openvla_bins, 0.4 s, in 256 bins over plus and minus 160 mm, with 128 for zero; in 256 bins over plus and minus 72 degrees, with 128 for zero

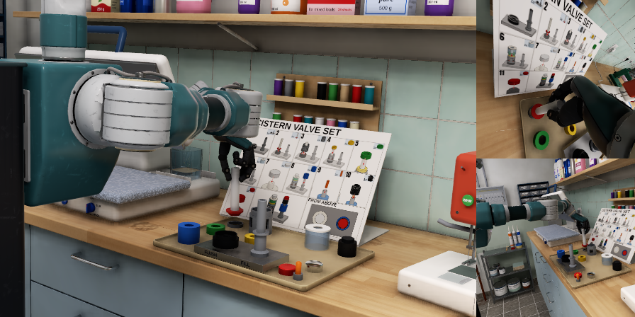R -7 44 1661, -4 98 18, 98 0 22, 14, tips 15 31 125, 24 59 125, 6 60 126, -9 40 61, -21 40 55. Base. Camera 469, 4 -98 -17

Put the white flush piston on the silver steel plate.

124 120 64 130 100 123 1 129 133 127 127 125 127 128 126 127 127 129 125 127 129 125 128 128 128
